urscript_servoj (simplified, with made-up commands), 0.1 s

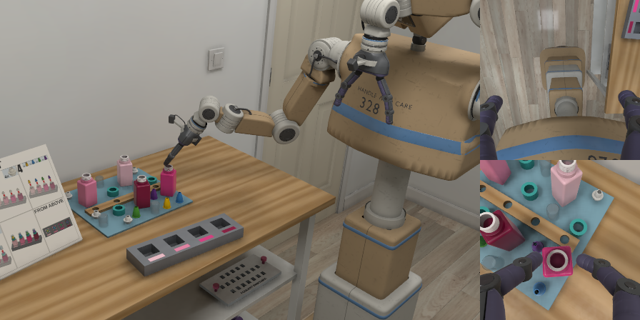R joints 3 20 27 100 18 -83 106, 346 -631 143, 27 -47 -84, -87 -50 0, 37, tips 0 -28 146, 0 26 147. L joints 154 -6 -108 88 -64 64 -81, 283 19 509, 0 0 -100, 0 -100 0, 126, tips 0 75 146, 0 -74 147. Torso joints 684. Base. Camera 1433 673 973, -67 -61 -44, -70 71 7
right: servoj([0.0436, 0.3433, 0.4732, 1.7450, 0.3201, -1.4532, 1.8569])
right: rq_move(180)
right: set_thumb([0.000, -0.028, 0.146])
right: set_index([0.000, 0.026, 0.147])
left: servoj([2.6800, -0.1093, -1.8867, 1.5322, -1.1085, 1.1152, -1.4066])
left: rq_move(0)
left: set_thumb([0.000, 0.075, 0.146])
left: set_index([0.000, -0.074, 0.147])
set_torso([0.684])
set_base([0.000, 0.000, 0.0000])

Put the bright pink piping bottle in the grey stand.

right: servoj([0.0492, 0.3443, 0.4747, 1.7380, 0.3182, -1.4513, 1.8550])
right: rq_move(178)
right: set_index([0.000, 0.027, 0.147])
set_base([0.000, 0.000, -0.0002])
